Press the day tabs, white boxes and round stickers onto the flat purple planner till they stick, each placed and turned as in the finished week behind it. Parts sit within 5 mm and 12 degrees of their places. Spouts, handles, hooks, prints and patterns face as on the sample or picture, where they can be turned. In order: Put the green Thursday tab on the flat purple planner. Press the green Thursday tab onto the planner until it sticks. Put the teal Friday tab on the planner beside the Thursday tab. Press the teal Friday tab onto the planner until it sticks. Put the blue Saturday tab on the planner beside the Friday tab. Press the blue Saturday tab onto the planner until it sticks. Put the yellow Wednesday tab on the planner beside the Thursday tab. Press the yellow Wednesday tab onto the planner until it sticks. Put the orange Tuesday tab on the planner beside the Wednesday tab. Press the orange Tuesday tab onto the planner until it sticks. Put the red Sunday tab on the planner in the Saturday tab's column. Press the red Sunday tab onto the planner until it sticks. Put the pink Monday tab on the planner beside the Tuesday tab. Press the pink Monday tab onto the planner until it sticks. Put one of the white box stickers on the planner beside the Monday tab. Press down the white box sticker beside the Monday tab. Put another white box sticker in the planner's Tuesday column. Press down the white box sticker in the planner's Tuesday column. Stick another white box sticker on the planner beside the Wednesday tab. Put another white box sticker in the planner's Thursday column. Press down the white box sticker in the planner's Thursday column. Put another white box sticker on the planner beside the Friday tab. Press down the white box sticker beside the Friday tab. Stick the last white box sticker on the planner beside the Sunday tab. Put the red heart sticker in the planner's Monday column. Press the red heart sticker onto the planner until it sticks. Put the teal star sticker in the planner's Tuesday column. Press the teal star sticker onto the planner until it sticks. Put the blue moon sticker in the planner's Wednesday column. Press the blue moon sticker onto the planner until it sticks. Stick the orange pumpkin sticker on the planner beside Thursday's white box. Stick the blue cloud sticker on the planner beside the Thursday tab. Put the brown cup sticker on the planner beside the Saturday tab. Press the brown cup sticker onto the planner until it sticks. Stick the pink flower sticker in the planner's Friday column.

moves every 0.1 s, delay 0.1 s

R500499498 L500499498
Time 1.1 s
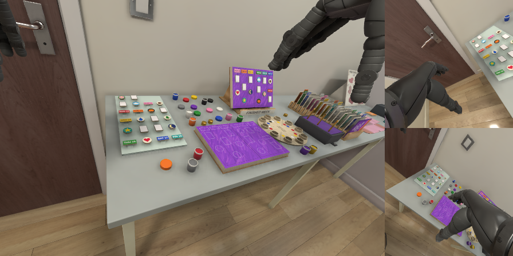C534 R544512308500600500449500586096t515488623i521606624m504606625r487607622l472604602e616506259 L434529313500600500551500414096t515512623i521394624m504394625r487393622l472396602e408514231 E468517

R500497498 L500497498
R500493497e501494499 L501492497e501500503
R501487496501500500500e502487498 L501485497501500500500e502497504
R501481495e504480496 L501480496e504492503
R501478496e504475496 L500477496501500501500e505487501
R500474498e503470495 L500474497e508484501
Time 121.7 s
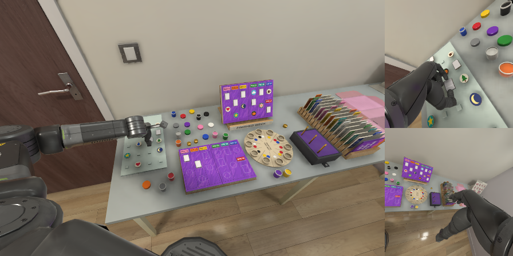C546 R605519289500600500534500594096t515488623i521606624m504606625r487607622l472604602e608500195 L446654373501600498521498402016t517476606i517432608m506457573r490459565l478461559e389579307 E520546

L554498485
L557499484
L557500484e538519520
L557500483e541518520
L557499483e544517518
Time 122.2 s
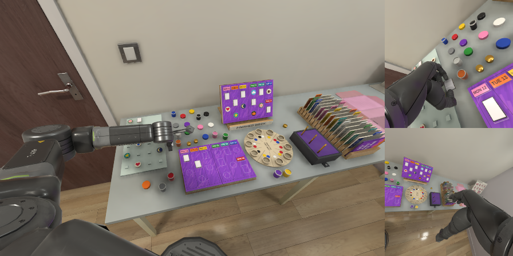C546 R604519290500600500534500594096t515488623i521606624m504606625r487607622l472604602e607500194 L476654365501600498521498402016t517476606i517432608m506457573r490459565l478461559e406589317 E520546

L557500483e547518516
L556499484e549516513
L555501484e550515511
L551501485e548512507
L542506488e541511503
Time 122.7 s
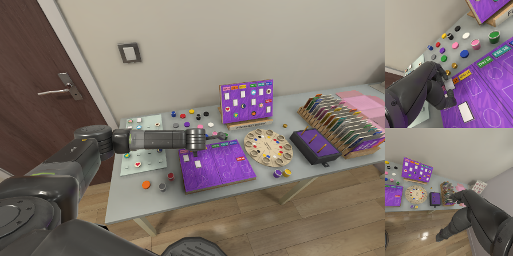C546 R604519289500600500534500594096t515488623i521606624m504606625r487607622l472604602e607500194 L503654357500600498521498402016t517476606i517432608m506457573r490459565l478461559e430597324 E520546

L531509491501500500500e532510500
L516513494i500499500
L506511497i500501500
L500508500
L498504501i500501500
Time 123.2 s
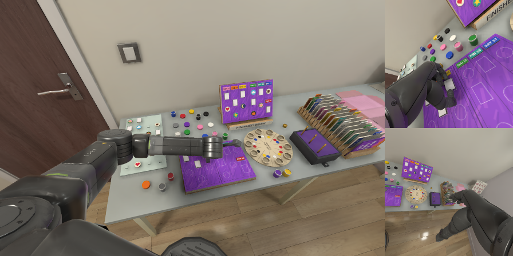C546 R604519289500600500534500594096t515488623i521606624m504606625r487607622l472604602e607500194 L512659354500600498521498402016t517476606i517432608m506457573r490459565l478461559e438600323 E520546

hold
hold
hold
hold
hold
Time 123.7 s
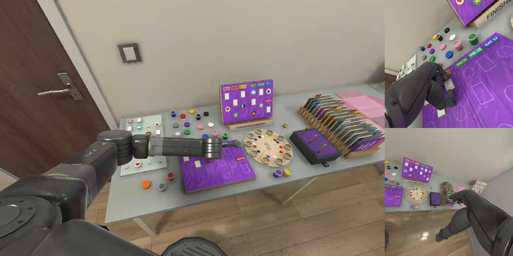C546 R604519289500600500534500594096t515488623i521606624m504606625r487607622l472604602e607500194 L512659354500600498521498402016t517476606i517432608m506457573r490459565l478461559e438601323 E520546

hold
L498499500
hold
hold
hold
L500501500
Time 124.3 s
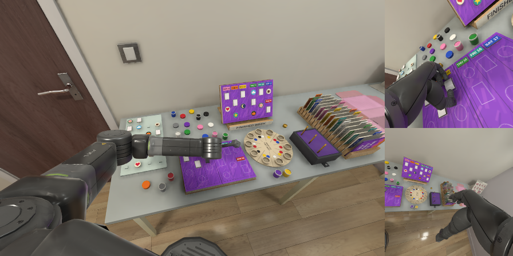C546 R604519289500600500534500594096t515488623i521606624m504606625r487607622l472604602e607500194 L512659354500600498521498402016t517476606i517432608m506457573r490459565l478461559e438601323 E520546

Lt500501501i500499500m500500501
L499501500t500503501i500496500r500501501
L499500500t500504501i499494500m500500501l501500501
hold
L499499500t500502500i499495500
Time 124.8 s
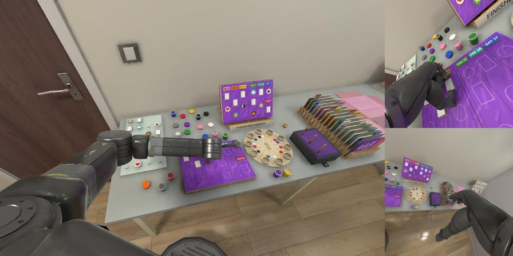C546 R604519289500600500534500594096t515488623i521606624m504606625r487607622l472604602e607500195 L512660354500600499521499402021t516479607i517429607m506457574r491460566l479461559e438601323 E520546

L499498500
L499497501
L499494500499500500500
L499491498497500499500
L502492489495500499500i500501500
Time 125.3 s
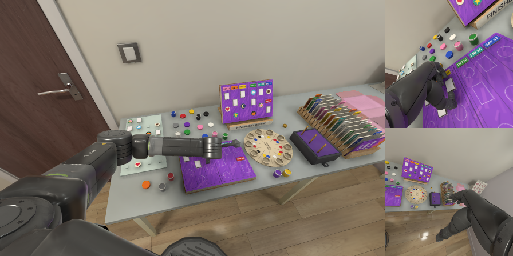C546 R604519289500600500534500594096t515488623i521606624m504606625r487607622l472604602e607500194 L512658354500600498521498402024t517480607i516425607m506457574r491460566l479461560e438600323 E520546

L503495481494500499500
L504500482496500499500
L501503490
L500506496
L499507499
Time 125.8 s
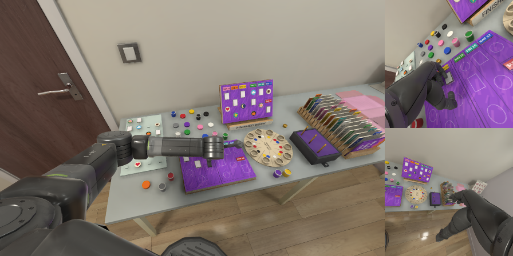C546 R604519289500600500534500594096t515488623i521606624m504606625r487607622l472604602e607500195 L513658348502600492521491403024t517480607i516426607m506457574r491460566l479461560e438602322 E520546

L499506500
L499504500
hold
Li500499502
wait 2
L499498500
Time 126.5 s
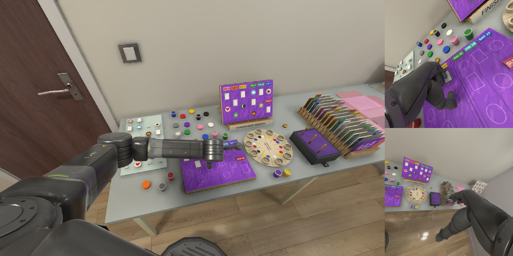C546 R604519290500600500534500594096t515488623i521606624m504606625r487607622l472604602e607500195 L513659348502600492521492403023t516480607i517427607m506457574r491460566l479461560e438602322 E520546

L497492501e498493504
L488486508i499499502
L477484517500500500500i499500500
L464489525501500500500i500500499
L457494530i500501499
